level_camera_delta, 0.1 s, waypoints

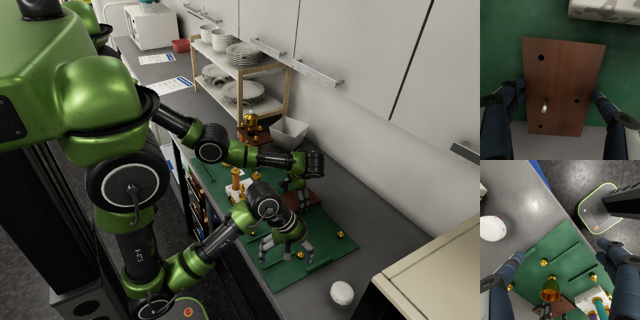R 123 714 461, 0 100 0, -99 0 10, 110, tips 0 -64 145, 12 63 146, -12 63 147. L 209 830 801, 0 100 0, -46 0 89, 101, tips 0 58 148, 12 -60 148, -12 -60 149. Base. Camera 1856, 0 62 78, 100 1 0

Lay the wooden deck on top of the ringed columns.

R499500501500500500501t500501500i500500500m500500500 L500495500500500501485t500488499i500511500m500510500 B500500500
